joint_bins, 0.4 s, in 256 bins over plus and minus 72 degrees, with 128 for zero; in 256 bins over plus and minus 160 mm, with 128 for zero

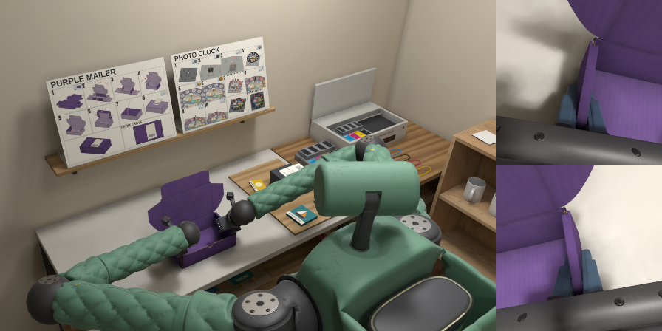R joints 85 40 -110 115 33 -68 94, 778 -115 26, 64 0 -77, -1 -100 0, 10. L joints 77 41 -100 114 34 -72 87, 777 106 21, 61 0 -79, 0 -100 0, 9. Torso joints 711. Base. Camera -456 705 1285, 67 -50 -55, -58 -81 4

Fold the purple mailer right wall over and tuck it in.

127 128 128 127 127 128 128 57 128 128 128 128 128 128 128 1 127 128 128 128
